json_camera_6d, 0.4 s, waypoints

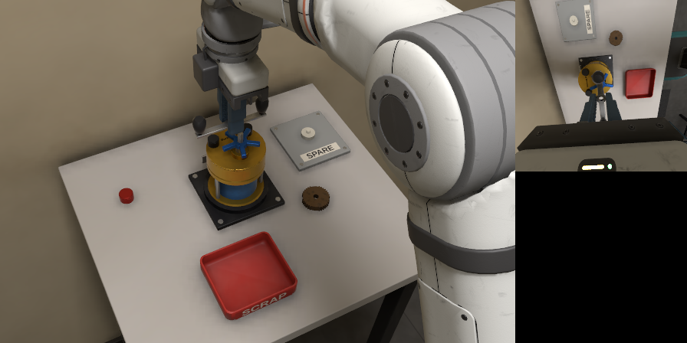R -35 -71 813, -3 64 77, 45 69 -56, 17. Camera 763, 3 -64 -77
{"arm": {"position": [-0.035, -0.071, 0.813], "rotation": [0.892, -0.326, 0.313, 0.450, 0.694, -0.562], "gripper": 0.017}}

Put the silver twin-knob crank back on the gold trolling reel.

{"arm": {"position": [-0.023, -0.065, 0.830], "rotation": [0.889, -0.337, 0.310, 0.457, 0.692, -0.559], "gripper": 0.000}}
